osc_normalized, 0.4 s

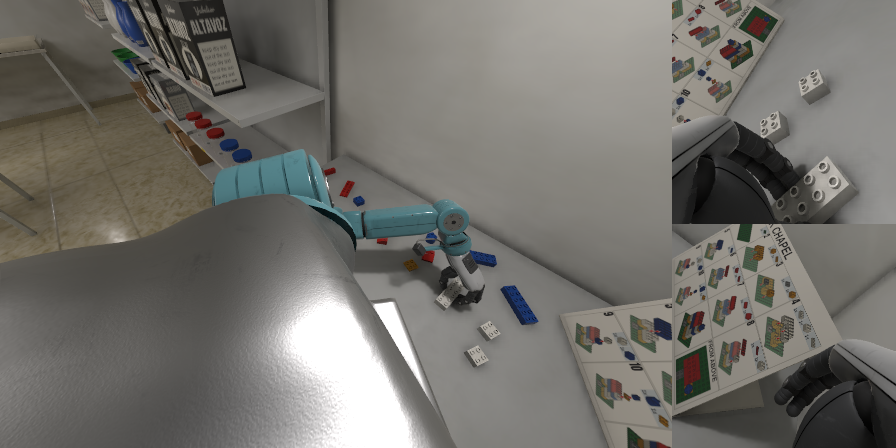R 469 -300 238, 0 0 -100, 96 29 0, 51, tips 15 14 124, 21 80 125, 4 79 125. L 444 261 23, 0 1 -100, -48 88 1, 28, tips 15 -24 124, 24 -67 126, 7 -68 125. Base. Head 78 49. Camera 91 76 584, 14 65 -75, 98 -21 0

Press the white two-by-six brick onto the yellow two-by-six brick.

[0.000, 0.000, 0.000, 0.000, 0.000, 0.000, -0.07, 0.000, 0.000, 0.000, 0.000, 0.000, 0.000, 0.000, 0.000, 0.000, -0.003, 0.004, 0.098, 0.000, 0.000, 0.000, 0.78, 0.017, -0.146, -0.062, -0.008, 0.078, -0.028, -0.005, 0.074, -0.028, 0.000, 0.000, 0.000, 0.000, 0.000]
